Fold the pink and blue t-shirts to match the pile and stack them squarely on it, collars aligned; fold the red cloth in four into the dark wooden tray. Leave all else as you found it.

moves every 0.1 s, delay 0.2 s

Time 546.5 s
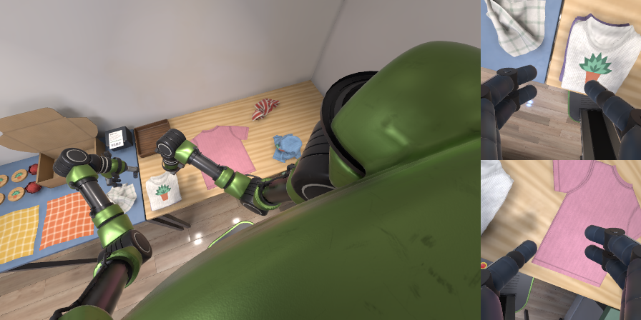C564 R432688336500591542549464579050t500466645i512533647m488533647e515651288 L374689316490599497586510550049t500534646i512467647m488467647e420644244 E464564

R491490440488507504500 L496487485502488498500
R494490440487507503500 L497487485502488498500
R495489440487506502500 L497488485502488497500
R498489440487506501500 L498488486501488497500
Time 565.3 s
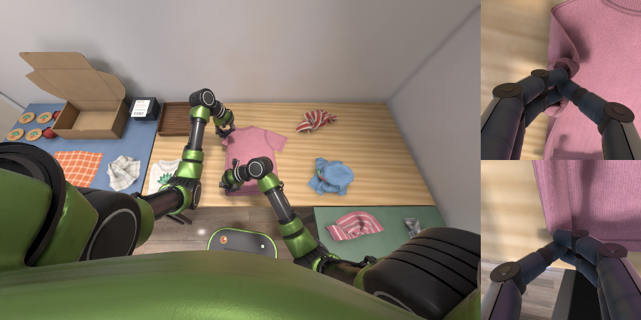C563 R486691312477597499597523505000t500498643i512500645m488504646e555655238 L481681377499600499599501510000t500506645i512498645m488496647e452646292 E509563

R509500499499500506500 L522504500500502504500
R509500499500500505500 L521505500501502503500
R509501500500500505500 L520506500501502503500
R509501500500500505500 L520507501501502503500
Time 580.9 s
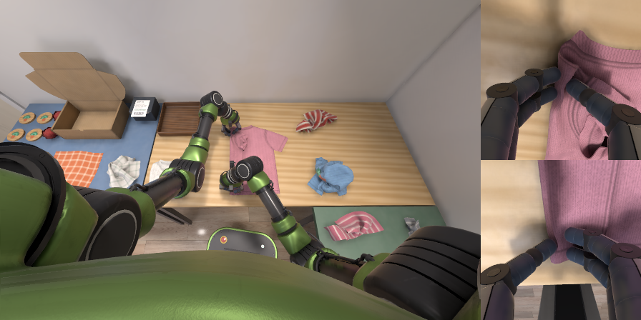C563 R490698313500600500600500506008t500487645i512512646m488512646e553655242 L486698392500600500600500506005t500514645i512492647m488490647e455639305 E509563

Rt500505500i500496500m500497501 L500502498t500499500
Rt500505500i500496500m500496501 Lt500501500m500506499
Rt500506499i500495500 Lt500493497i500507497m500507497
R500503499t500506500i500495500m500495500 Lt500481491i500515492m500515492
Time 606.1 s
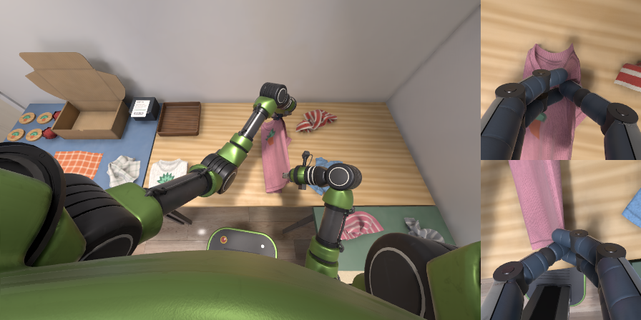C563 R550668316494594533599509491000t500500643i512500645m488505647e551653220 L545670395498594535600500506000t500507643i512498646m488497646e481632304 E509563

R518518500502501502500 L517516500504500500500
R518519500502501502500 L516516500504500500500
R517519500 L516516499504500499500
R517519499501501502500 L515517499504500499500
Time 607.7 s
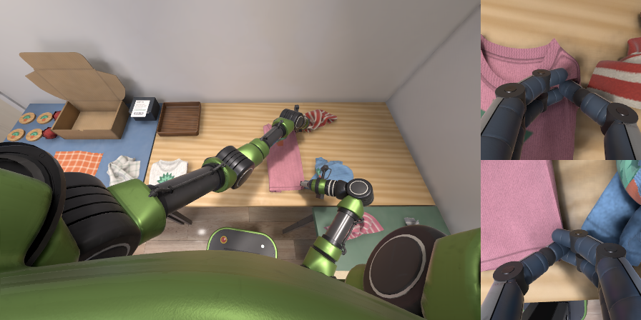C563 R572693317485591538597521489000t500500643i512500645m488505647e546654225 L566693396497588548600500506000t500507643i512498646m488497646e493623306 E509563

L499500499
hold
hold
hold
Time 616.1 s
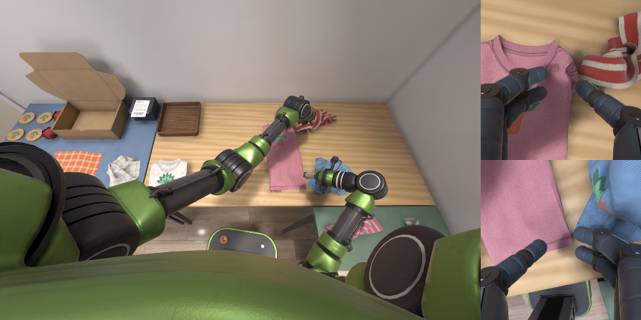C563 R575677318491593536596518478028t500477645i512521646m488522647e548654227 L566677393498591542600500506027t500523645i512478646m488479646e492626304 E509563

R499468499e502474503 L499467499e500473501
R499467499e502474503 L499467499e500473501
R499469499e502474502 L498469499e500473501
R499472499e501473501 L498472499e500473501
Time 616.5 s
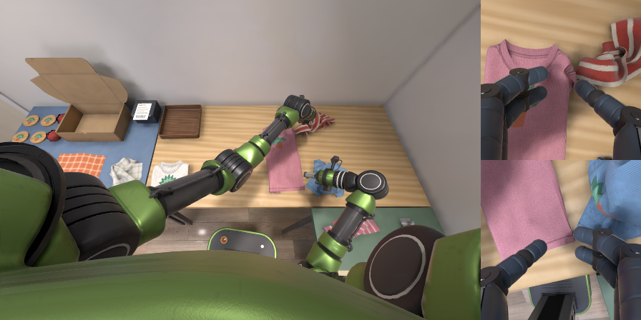C563 R575676318491593536596518478028t500477645i512521646m488522647e548655227 L566676393498591542600500506027t500523645i512478646m488479646e492627304 E509563

R499473499e501473501 L499473499e500472501
R498473499e501473501 L499473499e500472501
R498474499e501473501 L499473499e500472501
R498473499e501473501 L499472499e500472501
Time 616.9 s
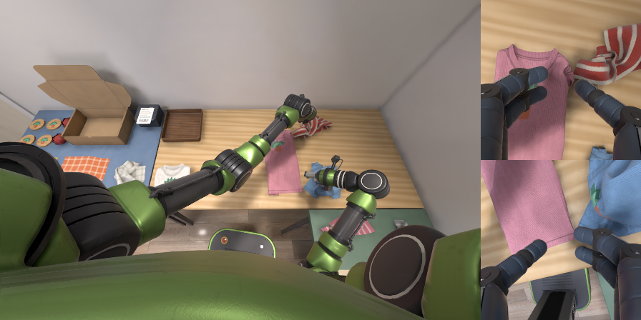C563 R575676318491593536596518478028t500477645i512521646m488522647e548655228 L566676393498591542600500506027t500523645i512478646m488479646e492627304 E509563

R499475499e501473501 L499474499e500472501
R499479499e500473500 L499479499e500472501
Re500481500 Le500480501
hold
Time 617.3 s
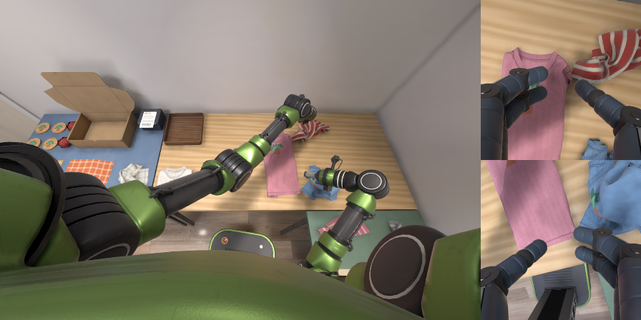C563 R575676318491593536596518478028t500477645i512521646m488522647e548655228 L566676393498591542600500506027t500523645i512478646m488479646e492627304 E509563

hold
hold
R502502504500498498500t500496500i500505500m500504500 L495500499500502501500t500504500i500495500m500495500
R506506509501495495500t500494500i500507500m500506500 L492503497500504503500t500506500i500494500m500493500
R511513516501490492500i500506500 L486507495500507505500i500494500m500494500
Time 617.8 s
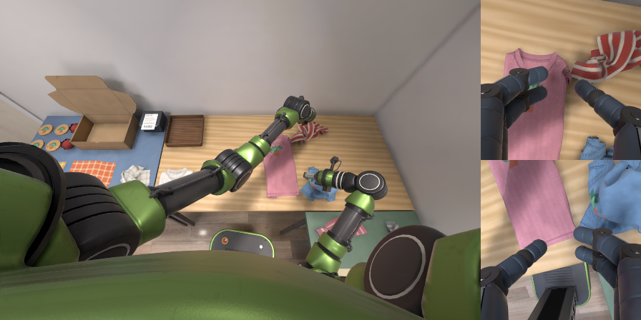C563 R575678318491593536596518478028t500477645i512521646m488522647e548654227 L566678393498591542600500506027t500523645i512478646m488479646e492625304 E509563

R513517522501487489500 L483510494500510507500
R515519525501485488500t500499500 L481512493500512508500
R514519526501484487500 L481513493499513508500
R512519526501483488500 L481512492499513508500
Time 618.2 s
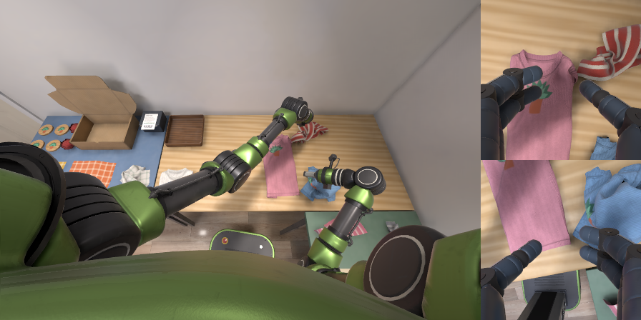C563 R578681323495593536598511486040t500471645i512528647m488528647e551655231 L563680392496591542600504500039t500529645i512472647m488472646e490627304 E509563

R510518525501482488500 L481512492499513507500
R509517524501482489500 L482512491499512507500
R507516523501482489500 L484512491499512506500
R506515523501482490500 L484512491499512505500
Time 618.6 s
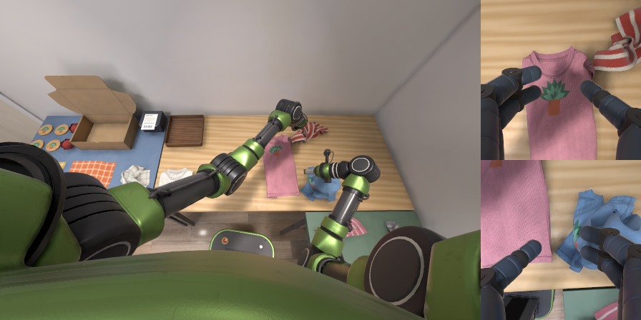C563 R582688331500593537600498505040t500471645i512528647m488528647e556655239 L557684390494591542598513485040t500529645i512472647m488472646e487630302 E509563

R504515522500481490500 L484512491499513505500
R503514522500481491500 L485512491498513504500
R501515521500481491500 L486512490498513504500
R500514520500481492500 L487513489498513504500
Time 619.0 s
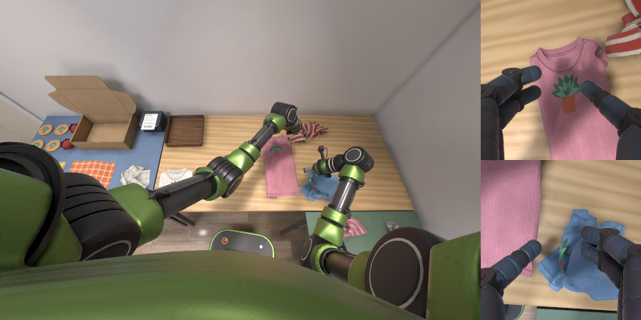C563 R585694339503592538596486525040t500471645i512528647m488528647e560654246 L552688387494591542594519472040t500529645i512472647m488472646e484632301 E509563

R499514519499481493500 L487513489498513503500
R498513517499480493500 L488512489499513503500
R496513517499480494500 L488512489499513502500
R495513516499480494500 L489513488498513502500
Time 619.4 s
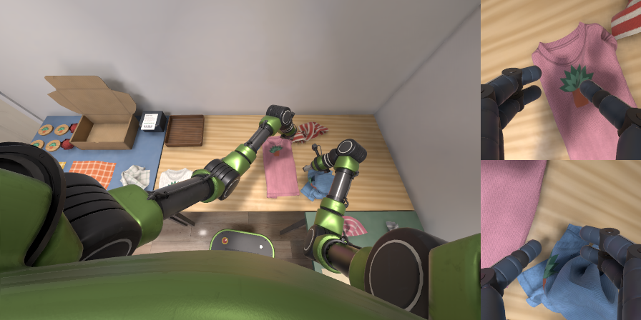C563 R586699346504592539587478544040t500471645i512528647m488528647e563653254 L549693384496591541588522458040t500529645i512472647m488472646e482634300 E509563

R494513515498480495500 L489513488498513502500
R493512514498480495500 L490513488498512501500
R493512514498480495500 L490514487498512501500
R492513513498480496500 L490513487498512500500
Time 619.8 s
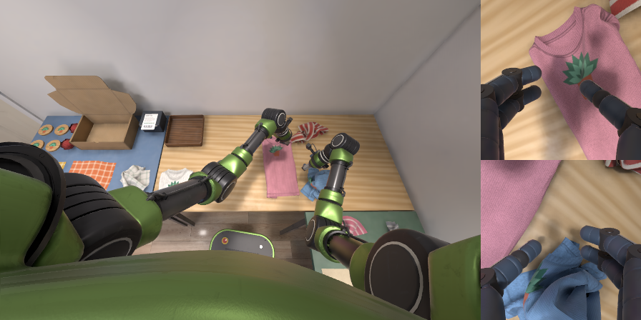C563 R584703351501593538573473563040t500471645i512528647m488528647e565651261 L545697381500592540580524445040t500529645i512472647m488472646e479636298 E509563

R492512512497479496500 L490513487498513500500
R491512510497479497500 L491514487498513500500
R490512509497479497500 L492514486498512499500
R490512508497480497500 L492514486498512499500
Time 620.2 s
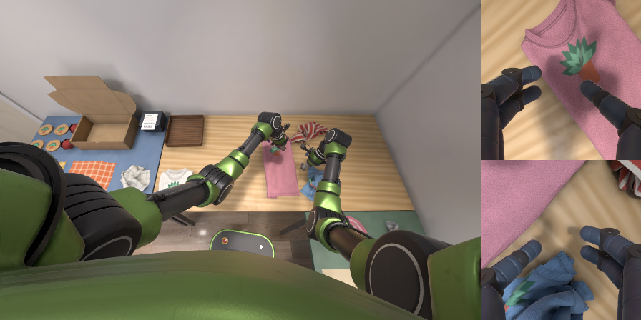C563 R582708356497594535556472578040t500471645i512528647m488528647e566649268 L543701377505593538572523434040t500529645i512472647m488472646e477638297 E509563

R489511507496480497500 L493514485498512498500
R489510506496480498500 L493513485497512498500
R488509505495480499500 L493514485497512498500
R488508503495480499500 L493513485498512498500
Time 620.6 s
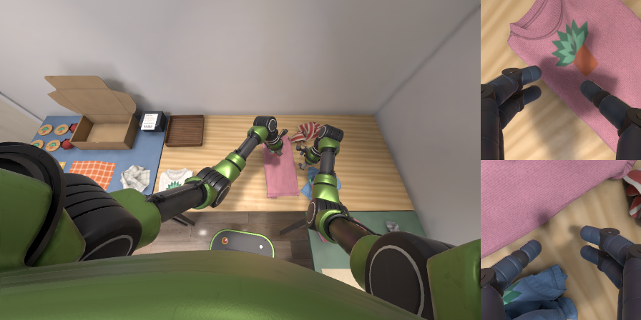C563 R579712359492595531536474590040t500471645i512528647m488528647e566646274 L541706372511593535562521425040t500529645i512472647m488472646e475640295 E509563

R488508502495480499500 L493513485498512497500
R488508501494480500500 L494513484498512497500
R488507501494480500500 L494513484497512497500
R488506500494480501500 L494513483497511496500
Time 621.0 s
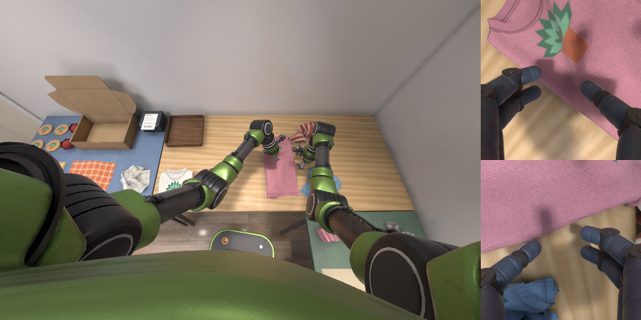C563 R576715360487597523514479597040t500471645i512528647m488528647e565643281 L539711368517594530552517416040t500529645i512472647m488472646e473641294 E509563

R488506499494480500500 L494512484498511496500
R488505497493480501500 L494512483498511496500
R488504496493481501500 L495511483498511495500
R490502496494483501500 L496509485498510496500
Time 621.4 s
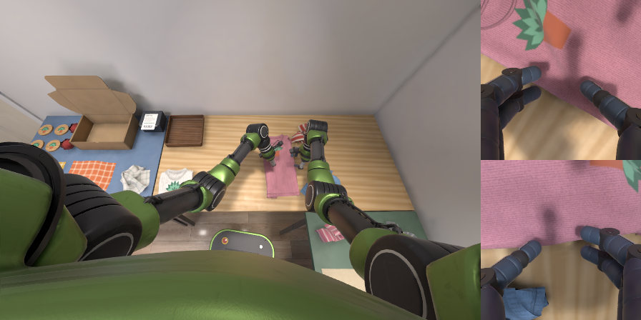C563 R572718360483598513492485599040t500471645i512528647m488528647e565640287 L537715362525594525541513410040t500529645i512472647m488472646e471642293 E509563

R492502496495487501500 L497507488498508497500
R495500497497492500500
R497500498 L499501495499502499500
hold
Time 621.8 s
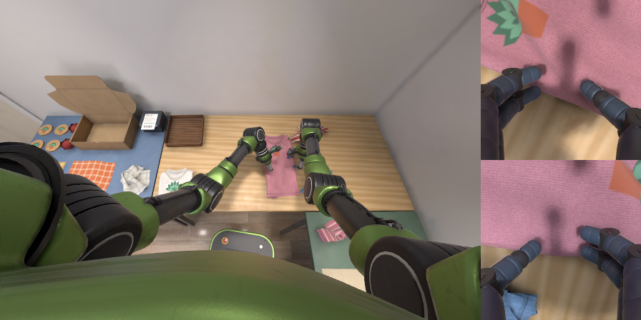C563 R569719359480598503473492596040t500471645i512528647m488528647e563636293 L536719358531593520532510406040t500529645i512472647m488472646e470643291 E509563

hold
L499499499
hold
R500500499 L499500499
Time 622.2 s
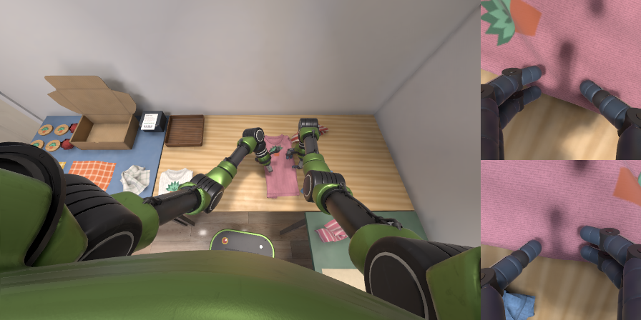C563 R568720359480598501470493595040t500471645i512528647m488528647e563635294 L536719357532593518530508405040t500529645i512472647m488472646e469643291 E509563

R500501499 L500502499
R500504499 L501504499
R500506499 L501507499
R501508498 L502508499
R501509498500500501500 L502510499
R501509498 L502509499
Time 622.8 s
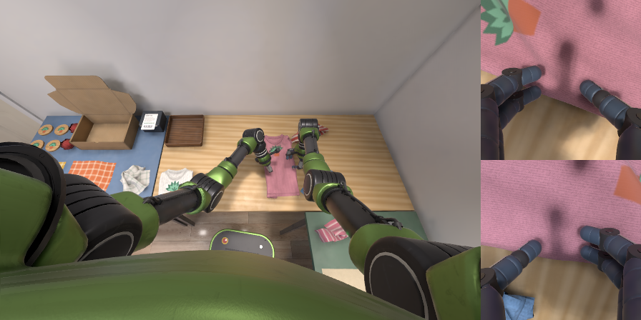C563 R568721359480598501470493595040t500471645i512528647m488528647e563635295 L537720357532593518530508405040t500529645i512472647m488472646e470643292 E509563

R500507499 L501507498
R500505499 L500504499
L500502499
hold
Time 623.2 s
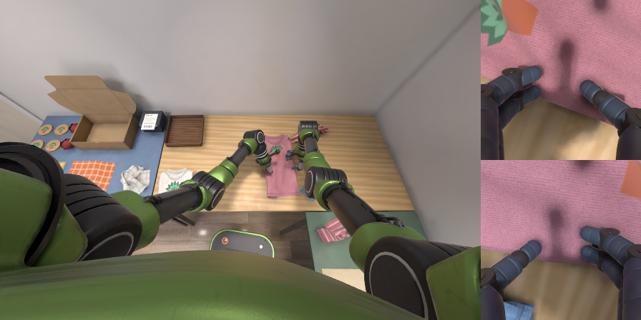C563 R569724359479598501470493595040t500471645i512528647m488528647e564633296 L537724357532593518530508405040t500529645i512472647m488472646e471642293 E509563

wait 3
L499500499t500501500m500500501
R499500499 L499501499
R498501499 L500502499
R498502499
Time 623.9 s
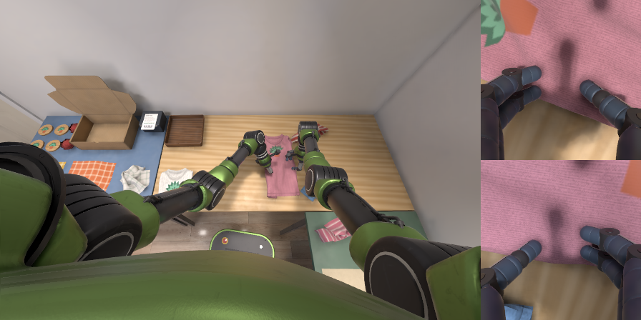C563 R569725359479598501470493595040t500471645i512528647m488528647e564632297 L538724357532593518530508405040t500529645i512472647m488472647e471642293 E509563

R498502499 L500502500
R499502499
R499502498 Lt500501501m500499500
hold
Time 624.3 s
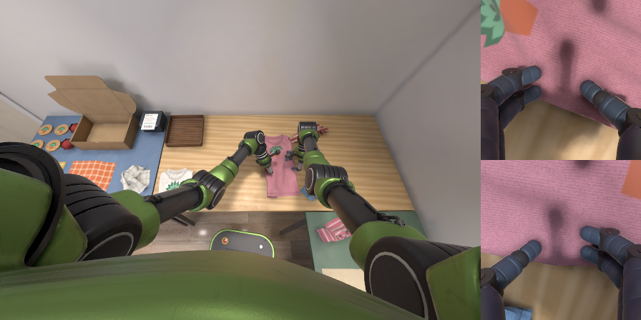C563 R569726359479598501470493595040t500471645i512528647m488528646e564632298 L538725357533593518530508405039t500529645i512472647m488473647e471642294 E509563

hold
L500502499
hold
hold
Rt500500501 Lm500498500
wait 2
Rt500505500i500495500m500495500 Lt500495500i500505500m500505500
R499501499
Rt500505500i500495500 Lt500495500i500505500
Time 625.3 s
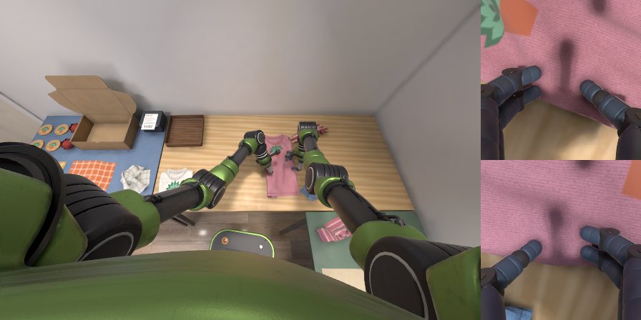C563 R569726359479598500470493595040t500471646i512528647m488528646e564631299 L538725357533593518530508405040t500529646i512472647m488472647e472641295 E509563

Rt500505500i500495500m500495500 Lt500495500i500505500m500505500
Rt500505500i500495500 L499502499t500495500i500505500m500505500
Rt500505500i500495500m500495500 L499503499t500495500i500505500m500505500
R499502498t500505500i500495500m500495500 Lt500495500i500505500m500505500
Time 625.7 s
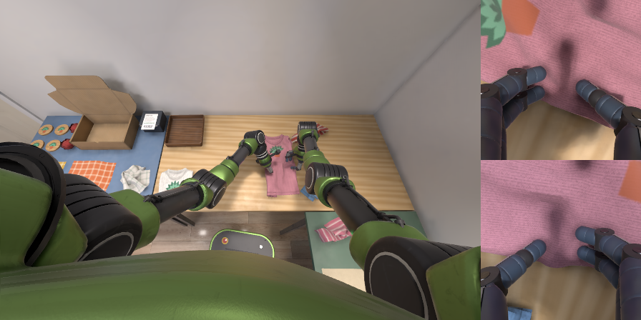C563 R569726359479598500470493595030t500476645i512523647m488524646e564631299 L538725357533593518530508405030t500524646i512477647m488476647e472641295 E509563

Rt500505500i500495500 L499502499t500495500i500505500m500505500
Rt500505500i500495500m500496500 Lt500495500i500505500m500506500
Rt500505500i500495500m500496500 Lt500495500i500505500m500506500
R500501497t500505500i500495500m500496500 Lt500495500i500505500m500506500
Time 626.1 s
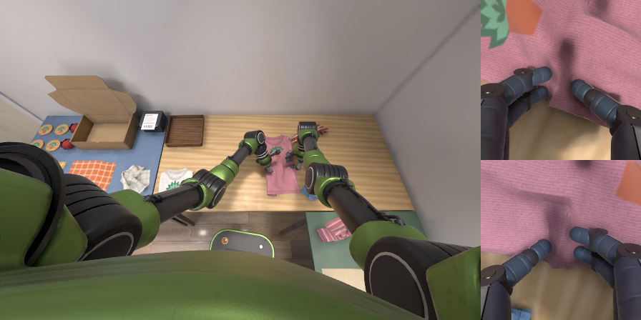C563 R569726359479598501470493595019t500482645i512517647m488520646e564631299 L538725357533593519530508405020t500518645i512483647m488480647e472641295 E509563

R500502497t500505500i500495500m500496500 L500503498t500495500i500505500m500506500
Rt500505500i500495500m500496500 Lt500495500i500505500m500506500
Rt500505500i500495500 Lt500495500i500506500m500503500
Rt500505500i500495500m500496501 L499503498t500494500i500506500m500501500
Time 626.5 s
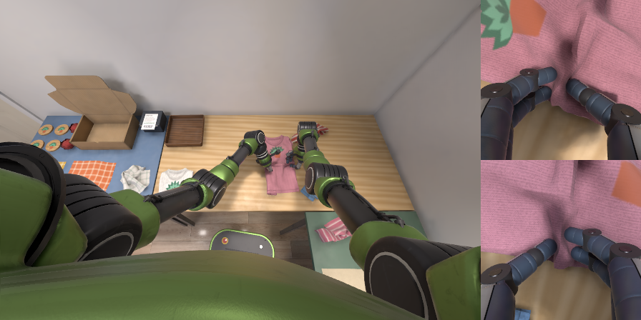C563 R569726359479598501470493595009t500488645i512511647m488517646e564631299 L538725358532593519530509405010t500513646i512488647m488484647e472641295 E509563

Rt500505500i500494500m500502501 L499503498t500494499i500507499
Rt500505500i500494500 Lt500498499i500508499m500501499
Rt500506499i500493499 Li500509498
Rt500507497i500492497m500495499 Lt500487494i500512495m500510497
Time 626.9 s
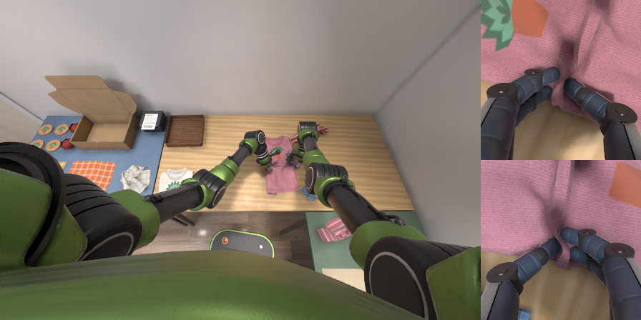C563 R569726360479598501470493595003t500492646i512508648m488515646e564631299 L538725358532593519530509405005t500510647i512491648m488485647e472641295 E509563

Rt500518490i500483491m500486495 Lt500476487i500519489m500518492
Rt500527482i500475486m500477491 Lt500468480i500525484m500525488
R500501497t500530480i500473484m500476490 L499503498i500526485m500522489
Rt500528481 Lm500521490
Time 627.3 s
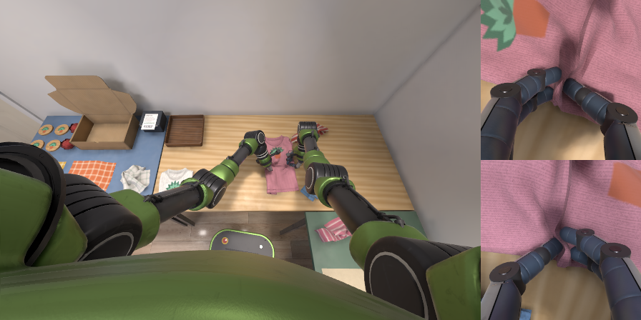C563 R569726359479598501470493595000t500494646i512507648m488515646e564631299 L538725358533593519530509405002t500509646i512492648m488488646e472641295 E509563

Rm500480491 Lt500471482
R499501497 L499503498
hold
R499502498
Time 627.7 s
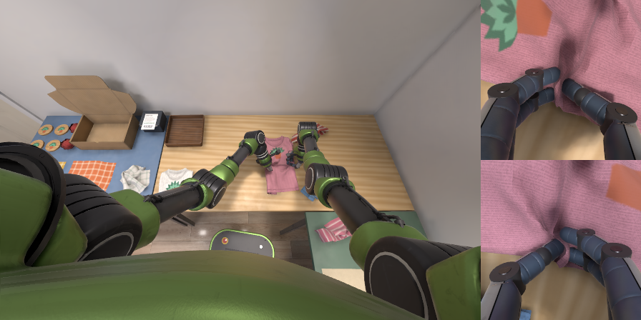C563 R569726359479598501470493595000t500496645i512508648m488511645e564632298 L538725357533593519530509405001t500508645i512491648m488489645e472641295 E509563

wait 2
R500501498
L500503498
hold
R500502498
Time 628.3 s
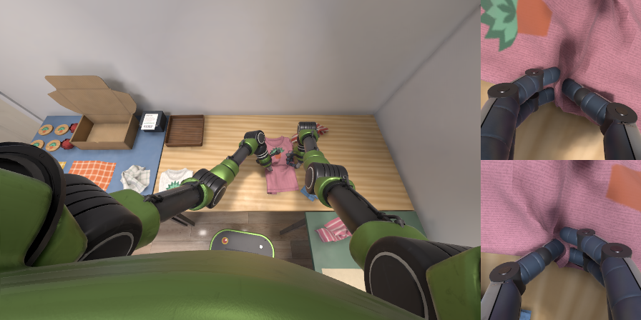C563 R569726359479598501470493595000t500496645i512508648m488511645e564631299 L538725358533593519530509405001t500508645i512491648m488489645e472641295 E509563

hold
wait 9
R500501497
hold
R499502497
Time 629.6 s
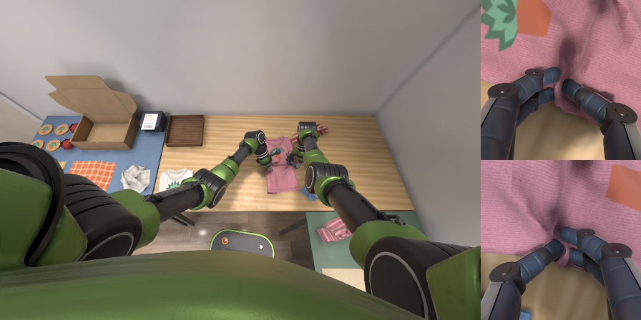C563 R569726360479598501470493595000t500496645i512508648m488511645e564631299 L538725358532593519530509405001t500508645i512492648m488489645e472641295 E509563

hold
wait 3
R500499497e501493504 L499501498e501495503
R500493497e501487504 L499495498e501489503
R500484498e501478504 L499485498e501480502
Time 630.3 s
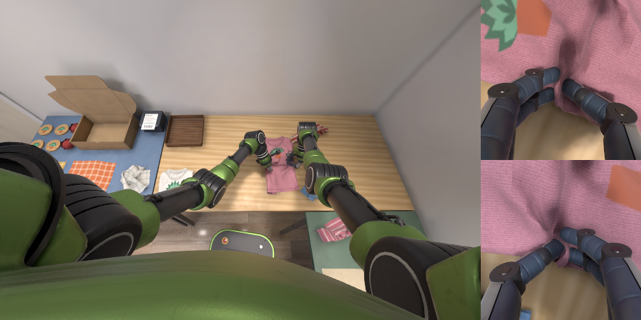C563 R568726359479598501470493595000t500496645i512508648m488511645e564631299 L538725358532593519530509405001t500508645i512492648m488489645e472641295 E509563

R500473498e500475501 L500474498e501475501
R499465498e500474498 L500466498e500472500
R499464497e499473498 L499465498e500471500
R499466498e500471501 L499467498e500471501
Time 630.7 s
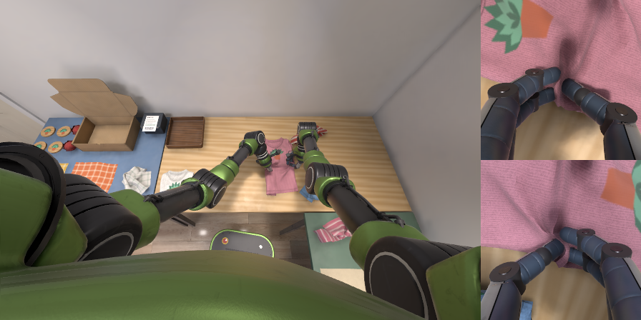C563 R568726359479598500470493595000t500496645i512507648m488510645e564632298 L538726357532593518530508405001t500508645i512492648m488489645e472642294 E509563

R499470498e500469504 L499471499e501470503
R499472499e500468504 L499472500e501470503
R499473499e500468504 L499473500e502470503
R500473499e501468505 L499473499e502470503
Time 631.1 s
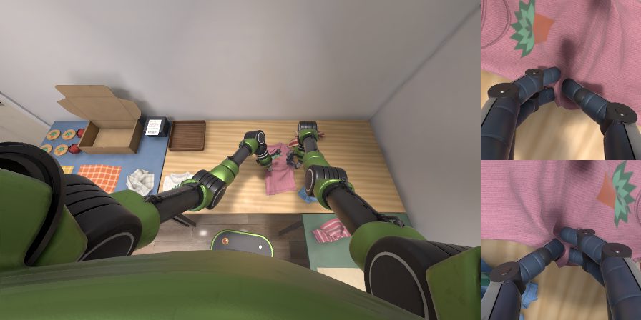C563 R568725359479598501470493595000t500496645i512507648m488510645e564634297 L538724357532593519530509405001t500508645i512492648m488489645e472643294 E509563

R500477498e501464509 L499478499e503468505
Re501472509 L499485498e503476505
R499492498 L499493499
hold
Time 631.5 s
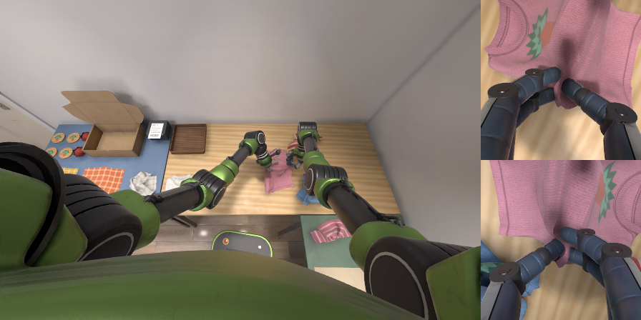C563 R568726359479598501470493595000t500496645i512507648m488510645e564633297 L538726357532593518530508405001t500508645i512492648m488489645e472642294 E509563

hold
hold
hold
hold
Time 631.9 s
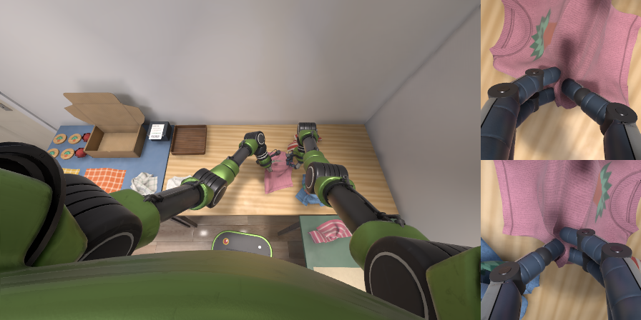C563 R568727359479598501470493595000t500496645i512507648m488510645e564631299 L538727357532593518530508405001t500508645i512492648m488489645e472641295 E509563

hold
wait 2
R500496499502500500500 L499496499502500500500
R500493499504500500500 L499493498504500500500
R500488498507500500500 L499488498507500501500
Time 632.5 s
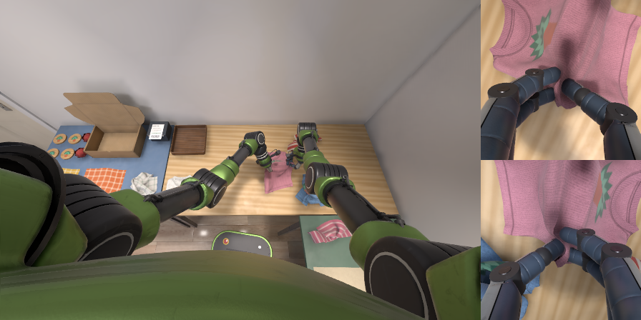C563 R568727359479598501470493595000t500496645i512507648m488510645e564631299 L538726357532593518530508405001t500508645i512492648m488489645e472641295 E509563

R499483497510500500500 L499485497509500501500
R499480496512500500500 L499482497511500501500
R499479496512500501500 L498481497512500500500
R500479498512500501500 L498480497512500500500
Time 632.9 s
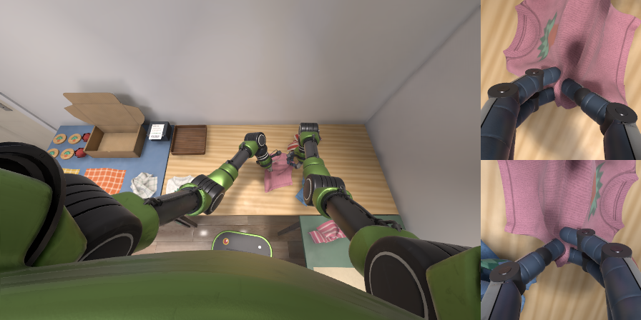C563 R568723359479597508470486594000t500496645i512507648m488510645e563637291 L538723357531591525530516406001t500508645i512492648m488489645e470644290 E509563

R500479498512500501500 L498479498512500500500
R500479499512500500500 L499479498512500501500
R500479498512500500500 L499479498511500501500
R500478498512500500500 L499480498511500501500
